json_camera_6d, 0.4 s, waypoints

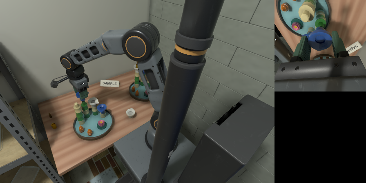R -284 7 765, -4 76 65, -68 -50 54, 50. Base. Camera 704, 4 -76 -65
{"arm": {"position": [-0.284, 0.007, 0.765], "rotation": [-0.734, 0.421, -0.533, -0.678, -0.503, 0.536], "gripper": 0.050}, "base": [0.000, 0.000, 0.000]}

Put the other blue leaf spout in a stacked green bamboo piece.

{"arm": {"position": [-0.286, 0.021, 0.779], "rotation": [-0.728, 0.425, -0.538, -0.685, -0.499, 0.532], "gripper": 0.041}, "base": [0.000, 0.000, 0.000]}
